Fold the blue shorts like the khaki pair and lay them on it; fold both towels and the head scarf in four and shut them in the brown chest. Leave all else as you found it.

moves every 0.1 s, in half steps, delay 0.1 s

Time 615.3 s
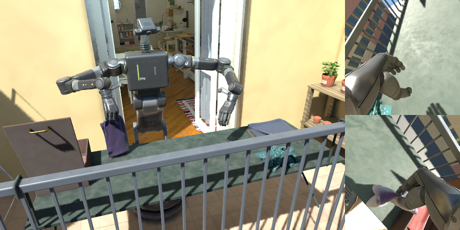C525 R404660583488597521550524417003t509531625i522547624m503550626r487549622l472548609e325617629 L572681597501600500567499574051t515486624i521421626m504420625r488420622l472418609e587613687

B473495442
B469495434
B467495431
Rt509535487 B470495436
B475496447
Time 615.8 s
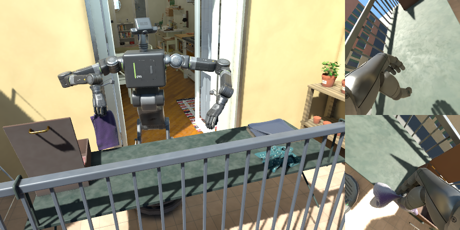C525 R380660610493597523531524408003t508531625i522547624m502550626r487549622l472548609e313617673 L547680588501600499582499558051t515486624i521421626m504420625r488420622l472418609e581613671

Rt510535486 B482497461
Rm502488494 B491498480
B501495495
B509487501
B517474501
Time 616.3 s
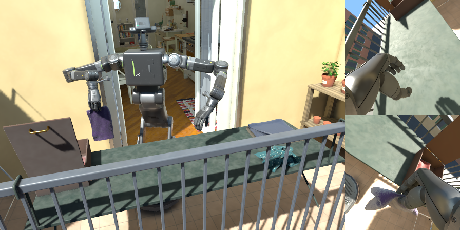C525 R372659623495597523523524406002t508531625i522547624m501550626r487549622l472548609e309617686 L536681585501600499587500550051t515486624i521421626m504420625r488420622l472418609e577613665

B523461500
B528452500
B530446500
B532444501
B530447501
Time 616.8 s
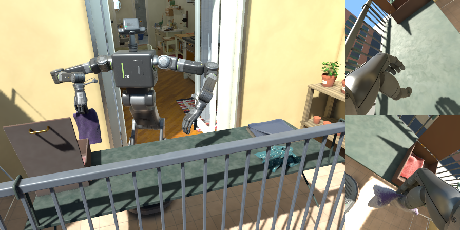C525 R347660613495597523523524406002t508531625i522547624m501550626r487549622l472548609e283616676 L511680575501600499587499550051t515486624i521421626m504420625r488420622l472418609e551613655

B527454500
B522462500
B517472500
B509486500
hold
